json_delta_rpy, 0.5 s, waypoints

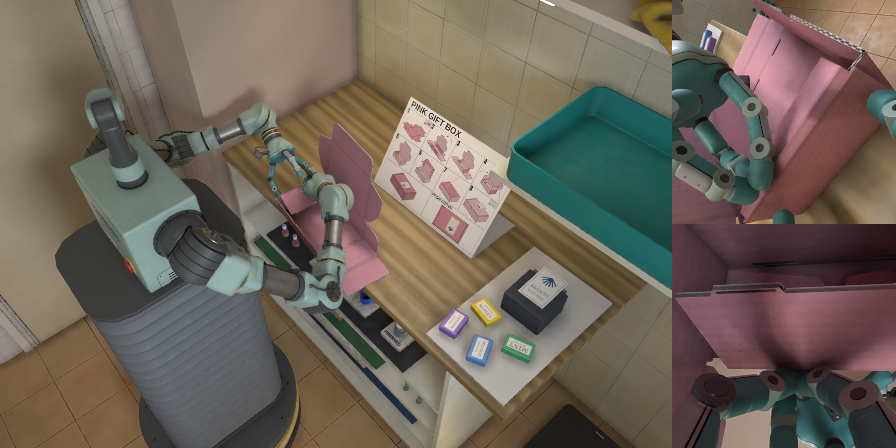R 534 79 884, 23 84 -48, -77 46 44, 0, tips 0 3 141, 0 12 146, -9 5 147. L 495 102 888, -12 -88 -46, -82 35 -45, 120, tips 0 68 147, 59 -34 146, -59 -34 147. Base. Camera -184 -1024 2191, 38 53 -76, 77 -63 -5

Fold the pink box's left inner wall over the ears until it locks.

{"right": {"position": {"x": -4.0, "y": -1.2, "z": -12.6}, "rotation": {"roll": -1.1, "pitch": 0.6, "yaw": 0.3}, "grip": 0.14, "thumb": {"thumb_x": 0.0, "thumb_y": 9.9, "thumb_z": -9.1}, "index": {"index_x": -21.3, "index_y": -20.2, "index_z": -21.3}, "middle": {"middle_x": 26.0, "middle_y": -14.3, "middle_z": -21.3}}, "left": {"position": {"x": 8.6, "y": -0.1, "z": 0.3}, "rotation": {"roll": -8.9, "pitch": 1.3, "yaw": 0.0}, "thumb": {"thumb_x": 0.0, "thumb_y": 0.1, "thumb_z": 0.0}, "index": {"index_x": -0.2, "index_y": 0.2, "index_z": 0.0}, "middle": {"middle_x": 0.5, "middle_y": 0.0, "middle_z": 0.1}}, "base": {"forward": 0.0, "left": 0.1, "turn_left": 0.0}}
